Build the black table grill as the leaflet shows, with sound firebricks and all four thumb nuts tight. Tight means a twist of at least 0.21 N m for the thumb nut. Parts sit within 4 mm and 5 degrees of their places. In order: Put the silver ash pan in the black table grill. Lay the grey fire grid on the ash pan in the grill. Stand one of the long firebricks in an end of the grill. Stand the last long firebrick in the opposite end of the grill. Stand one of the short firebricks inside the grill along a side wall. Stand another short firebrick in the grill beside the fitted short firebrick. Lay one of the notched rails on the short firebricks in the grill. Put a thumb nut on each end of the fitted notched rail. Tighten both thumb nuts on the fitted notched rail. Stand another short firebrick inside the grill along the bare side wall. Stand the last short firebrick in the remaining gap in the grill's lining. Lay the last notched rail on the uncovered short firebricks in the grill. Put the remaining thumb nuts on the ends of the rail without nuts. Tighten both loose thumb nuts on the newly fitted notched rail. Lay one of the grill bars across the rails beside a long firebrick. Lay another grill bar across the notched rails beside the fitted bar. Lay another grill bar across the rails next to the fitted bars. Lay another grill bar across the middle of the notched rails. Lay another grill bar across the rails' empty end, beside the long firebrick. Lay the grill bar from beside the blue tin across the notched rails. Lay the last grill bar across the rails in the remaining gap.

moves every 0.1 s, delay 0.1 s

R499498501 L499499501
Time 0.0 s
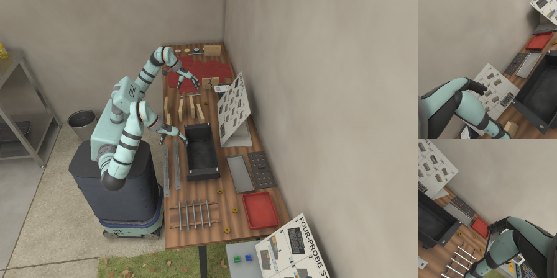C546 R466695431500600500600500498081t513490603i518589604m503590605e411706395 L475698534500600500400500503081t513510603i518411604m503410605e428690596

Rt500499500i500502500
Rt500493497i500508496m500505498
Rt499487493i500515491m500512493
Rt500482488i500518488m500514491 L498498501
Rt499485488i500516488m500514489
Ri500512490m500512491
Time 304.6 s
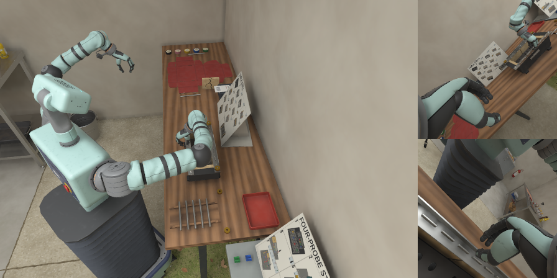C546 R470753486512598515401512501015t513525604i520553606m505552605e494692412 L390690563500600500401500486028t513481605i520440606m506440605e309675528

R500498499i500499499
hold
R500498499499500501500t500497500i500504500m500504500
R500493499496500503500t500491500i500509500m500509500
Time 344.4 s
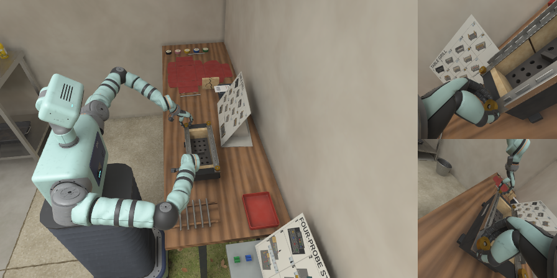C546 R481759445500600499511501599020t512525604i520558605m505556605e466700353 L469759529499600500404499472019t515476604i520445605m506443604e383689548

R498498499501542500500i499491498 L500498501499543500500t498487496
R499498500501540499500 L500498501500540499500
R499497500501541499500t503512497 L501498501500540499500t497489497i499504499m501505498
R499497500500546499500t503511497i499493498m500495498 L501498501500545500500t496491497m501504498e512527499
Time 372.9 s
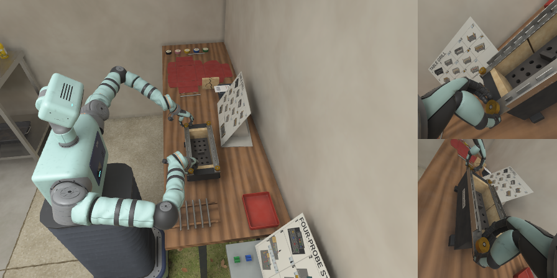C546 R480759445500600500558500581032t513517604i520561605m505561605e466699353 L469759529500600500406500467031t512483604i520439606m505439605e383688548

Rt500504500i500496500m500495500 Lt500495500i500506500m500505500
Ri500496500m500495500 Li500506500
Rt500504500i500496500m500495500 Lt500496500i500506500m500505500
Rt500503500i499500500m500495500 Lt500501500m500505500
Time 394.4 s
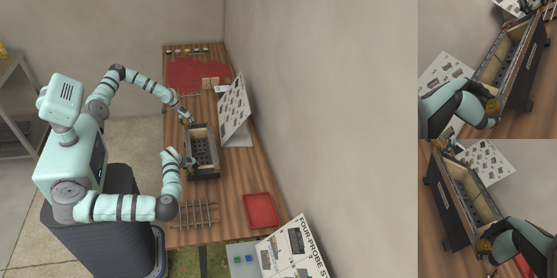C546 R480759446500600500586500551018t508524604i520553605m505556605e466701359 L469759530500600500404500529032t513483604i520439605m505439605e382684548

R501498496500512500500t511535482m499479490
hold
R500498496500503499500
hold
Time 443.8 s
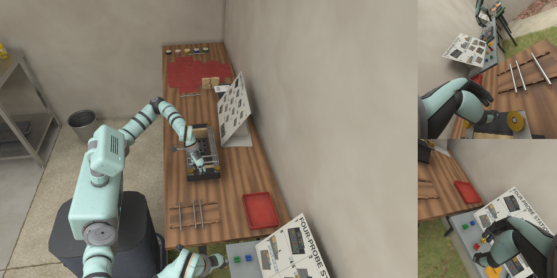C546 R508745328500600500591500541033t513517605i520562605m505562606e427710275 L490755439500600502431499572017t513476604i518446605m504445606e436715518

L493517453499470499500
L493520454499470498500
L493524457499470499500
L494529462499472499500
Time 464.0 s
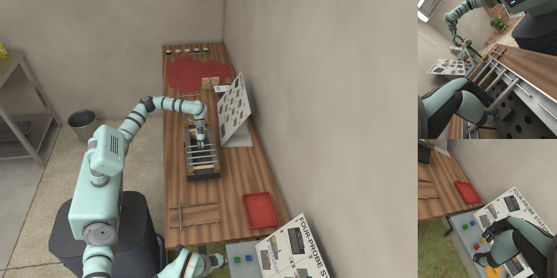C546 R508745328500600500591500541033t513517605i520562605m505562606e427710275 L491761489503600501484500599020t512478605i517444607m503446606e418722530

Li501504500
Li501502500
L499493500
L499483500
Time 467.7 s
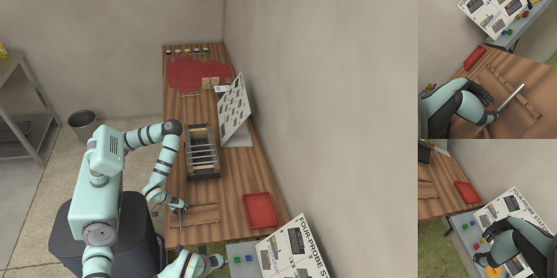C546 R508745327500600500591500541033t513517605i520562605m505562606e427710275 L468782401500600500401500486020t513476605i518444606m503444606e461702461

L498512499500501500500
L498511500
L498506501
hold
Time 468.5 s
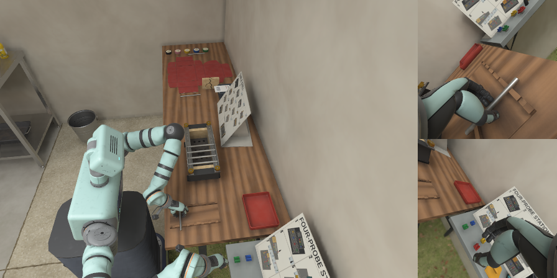C546 R508745327500600500591500541033t513517605i520562605m505562606e427710275 L468788400500600500401500488017t513475605i518446606m503446606e463706459

Lt500494499i500507499m500506499
Lt500495499i500504499m500506499
Lt500495500i499502499m500501499
Lt500497499i499505498m500501499
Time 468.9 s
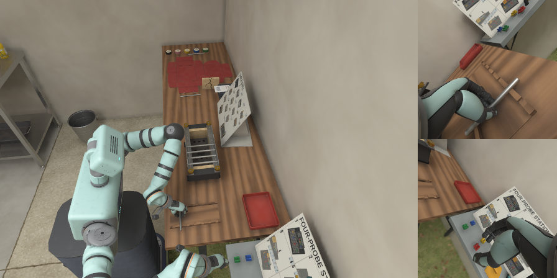C546 R508745327500600500591500541033t513517605i520562605m505562606e427710275 L468788400500600500401500488007t513470605i518451606m503451606e463706459

Lt501493497i499507497m500502498
Lt501493497i500508498m500504499
hold
hold
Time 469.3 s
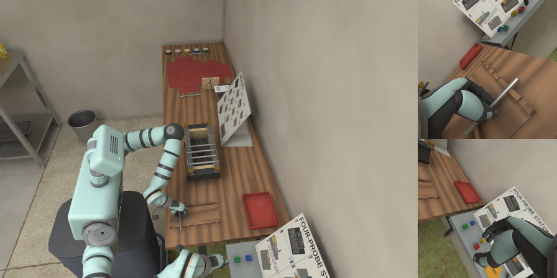C546 R508745327500600500591500541033t513517605i520562605m505562606e427710275 L468788400500600500401500488006t513470604i518451606m503451605e463707459

L499484503500498500500
L499469506500496500500
L501460513500492500500
L503456522501488500500
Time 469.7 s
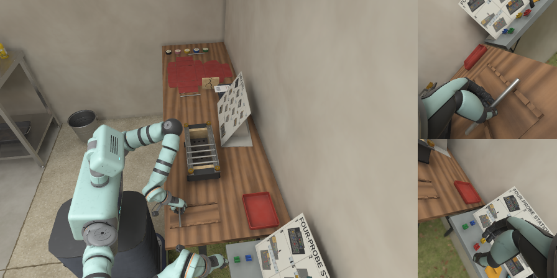C546 R508745327500600500591500541033t513517605i520562605m505562606e427709275 L468780402500600500401500483006t513470604i518453606m503451606e461701461

L504457530501484500500e480469525
L505461536501482501500
L506467541502482501500
L506470544502481500500
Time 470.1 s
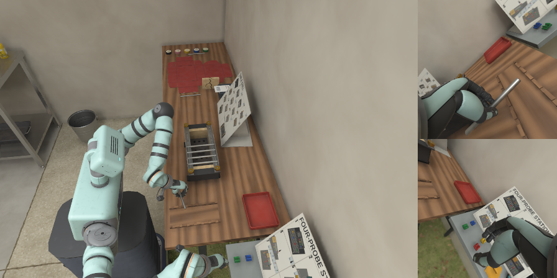C546 R508745327500600500591500541033t513517605i520562605m505562606e427710275 L470762416499600501408499460006t513470604i518453606m503452606e452687472

L506475547502481500500
L507478549502481501500
L508481550501481501500e481498532
L508484551501481501500
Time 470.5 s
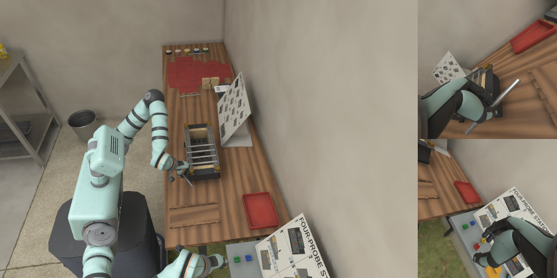C546 R508745327500600500591500541033t513517605i520562605m505562606e427710275 L473752436498600502423499436006t513470604i518453606m503452606e440679485

L508487552502481501500
L507489551502481501500
L507490552502481501500
L508492553502482500500
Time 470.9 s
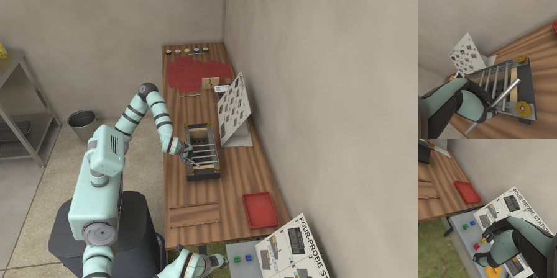C546 R508745327500600500591500541033t513517605i520562605m505562606e427710275 L477747458496600502444499417006t513470604i518453606m503452606e431680499

L508494553502482500500
L508495553502481501500
L507497553501481501500e492512516
L507499553501481501500
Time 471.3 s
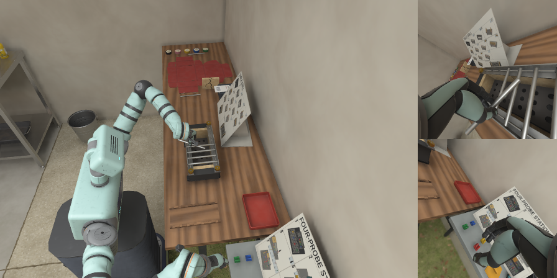C546 R508745328500600500591500541033t513517605i520562605m505562606e427710275 L481745481494600501469499405006t513470604i518453606m503452606e424682508

L508501554502481501500
L508503553502482501500
L507507552501483501500
L506510550501484500500
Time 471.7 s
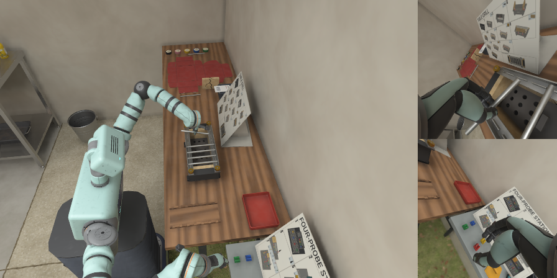C546 R508745328500600500591500541033t513517605i520562605m505562606e427710275 L484747504491600499496499400006t513470604i518453606m503452606e421687513

L505514540502488500500
L503517527501491500500
L501511514501495500500
hold
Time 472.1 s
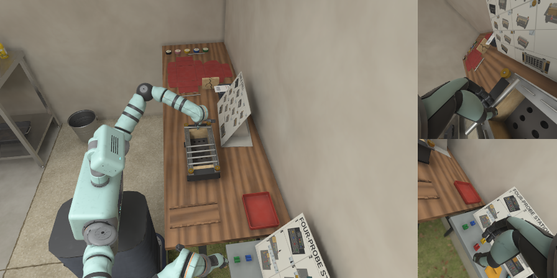C546 R508745328500600500591500541033t513517605i520562605m505562606e427710275 L487753519491600498513499401006t513470604i518453606m503452606e423692516

hold
hold
L497502501500499500500
L497506501500498501500
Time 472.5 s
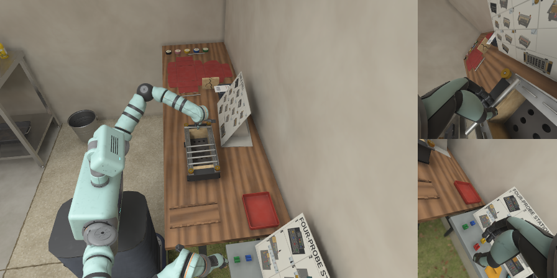C546 R508745328500600500591500541033t513517605i520562605m505562606e427710275 L486754519491600499514500401006t513470604i518453606m503452606e423693516

L498508501
L499508501
L501504501
L503501500500500499500
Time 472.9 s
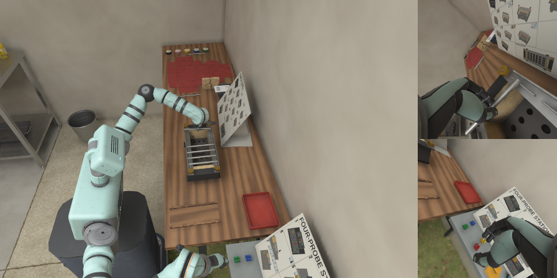C546 R508745328500600500591500541033t513517605i520562605m505562606e427710275 L486758520490599499515500401006t513470604i518453606m503452606e424694516

L502502500500500497500
L499503500501500495500
L497504500501500494500
L497504500500500495500
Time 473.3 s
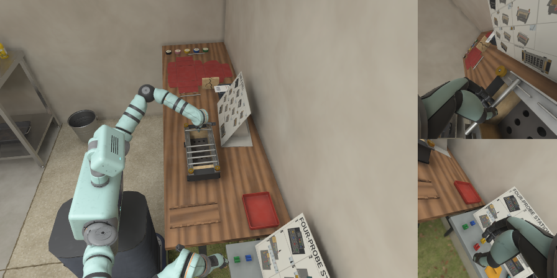C546 R508745328500600500591500541033t513517605i520562605m505562606e427710275 L487760520495600500515500401006t513470604i518453606m503452606e424695517

L498502499500500497500
hold
hold
Lt500494498i499504498
Lt500498500i500502500m500501500
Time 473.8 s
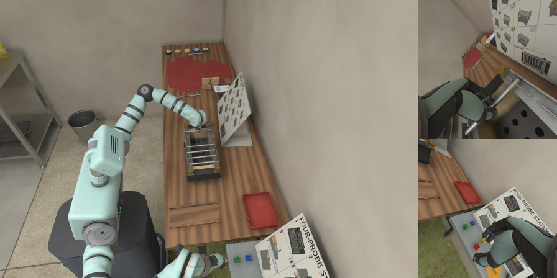C546 R508745328500600500591500541033t513517605i520562605m505562606e427710275 L487761519499600500515500401006t513470604i518453606m503452606e423695518

Lt500501500i500499500m500499500
Lt500501500i500499500m500498500
Lt500502500i500498500m500498500
Lt500503500i500497500m500497500
Lt500506500i500492500m500494500
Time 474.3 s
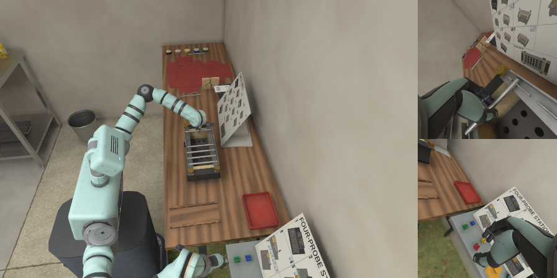C546 R508745328500600500591500541033t513517605i520562605m505562606e427710275 L487761519499600500515500401009t512472604i518451606m503450606e423696518

Lt500504500i500491500
Lt500502500i499492499m500497500
Li499495499
L498497501i499498499
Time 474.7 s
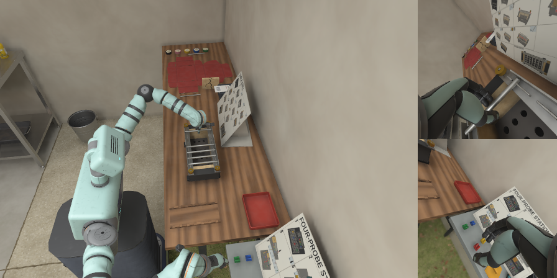C546 R508745328500600500591500541033t513517605i520562605m505562606e427710275 L487761519499600500515500401020t512477605i518443605m503445606e423696518

L498489501i500502500
L499481500
L499485500
L499493500
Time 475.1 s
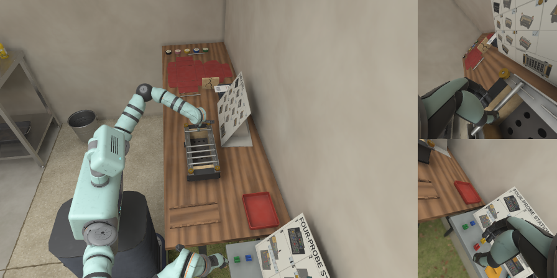C546 R508745328500600500591500541033t513517605i520562605m505562606e427710275 L487756519499600500515500401020t512476605i518444605m503445606e421694518

hold
hold
hold
Lt500504501i500496502m501503498
Lt500514502i499484503m501513488
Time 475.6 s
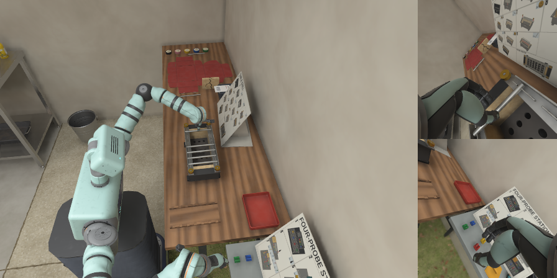C546 R508745328500600500591500541033t513517605i520562605m505562606e427710275 L487756520498600500515500401019t512476605i518444605m503445606e421694518

Lt500525501i497474501m501518473
Lt500529498i495472497m501515462
Lt500522497m501507472
Lm501500484
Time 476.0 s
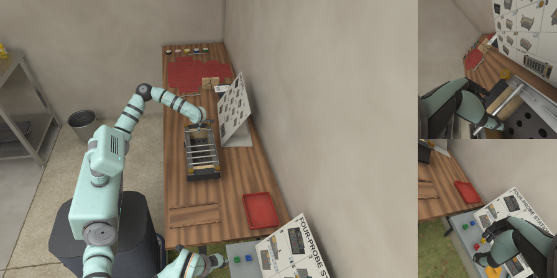C546 R508745328500600500591500541033t513517605i520562605m505562606e427710275 L487755519499600500515500401044t512498606i515420607m504463580e421694518

Lm501500494
Lm500500496
L498498502t500495501i500503501
L496494511t501491498i500508500
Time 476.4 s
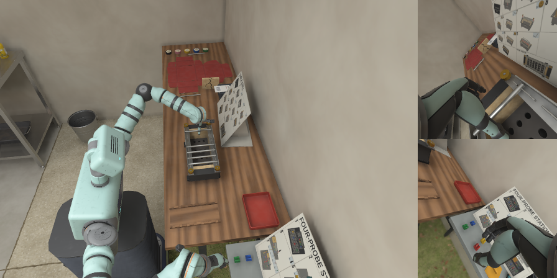C546 R508745328500600500591500541033t513517605i520562605m505562606e427710275 L487755519499600500515500401060t512510604i513411604m505464563e421694518

L495489521t500488494i500512496
L492490534t500488488i500512490
L490494545t500489488i500511487
L489499549t501488491i501510490
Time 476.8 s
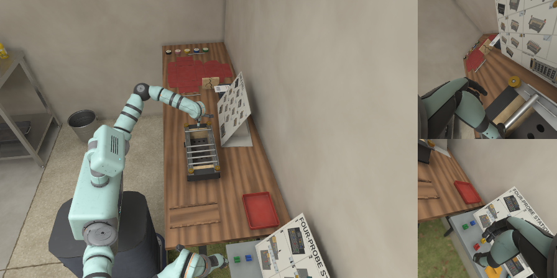C546 R508745328500600500591500541033t513517605i520562605m505562606e427710275 L485752528499600499515500401040t513497599i513425601m505464562e417696521

L489503549501501499500t501488496i501510495
L490507548t501490499i501510499
L490511547t501493500i501508500
L490516545t500499499i500501499m500500499
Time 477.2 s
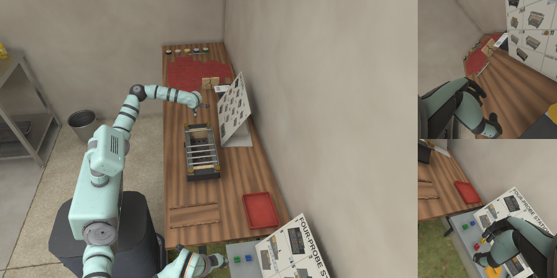C546 R508745328500600500591500541033t513517605i520562605m505562606e427710275 L481754550499600499514499401020t514483591i514437591m505464562e410702527

L490521542t499504500i500502500m501500500
L491528537501501499500t500501499i500503500
L493533532t500498500m500500501
L495535522t501496500
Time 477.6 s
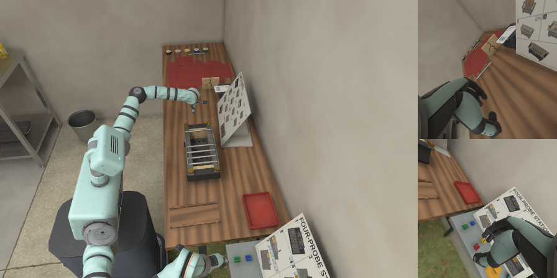C546 R508745328500600500591500541033t513517605i520562605m505562606e427710275 L477764569499600499514500401018t513483591i514441591m506464562e408707529

L497532511t500496500
L498519504t500501500i500501500
Lt500498499i501503499m500500499
Lt500499500i500501500m500499500
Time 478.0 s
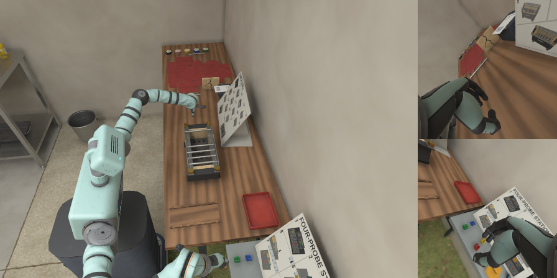C546 R508745328500600500591500541033t513517605i520562605m505562606e427710275 L476777576499600500514500401013t514479590i514444591m505464563e410711530

Lt500498499i500502499m500500499
Lt500499500i499499500m500500501
hold
L500499499i500499501
hold
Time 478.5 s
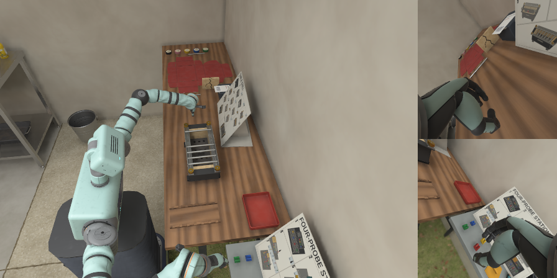C546 R508745328500600500591500541033t513517605i520562605m505562606e427710275 L476777576500600500514500401011t514478590i515445591m505464563e410711530

Lt500499500
L499498499
Lm500500499
hold
B500501500
B500504500
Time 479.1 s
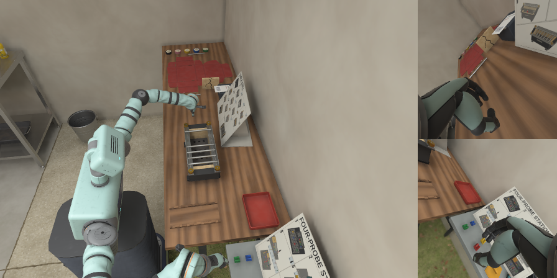C546 R508745328500600500591500541033t513517605i520562605m505562606e427710275 L476777575500600500514500401010t514477590i515444592m505464562e410711530

B500510500
B500515500
B500521500
B500526500
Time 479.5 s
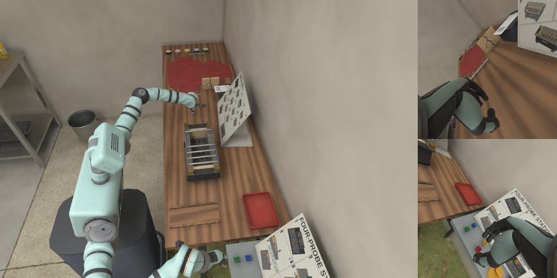C546 R507745332500600500591500541033t513517605i520562605m505562606e427710279 L475777580500600500514500401010t514477590i515444592m505464562e410711534

B500531500
B500535500
B501539500
B501544500
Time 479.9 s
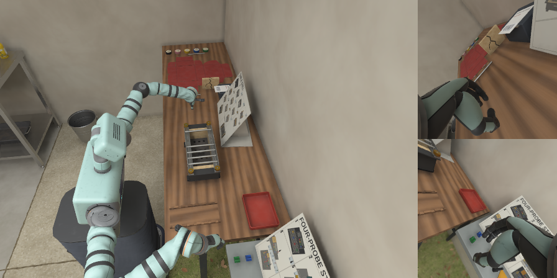C546 R505745347500600500591500541033t513517605i520562605m505562606e425710292 L473777594500600500514500401010t514477590i515444592m505464562e408711547

B500549499
B500552499
B500556500
B500559500
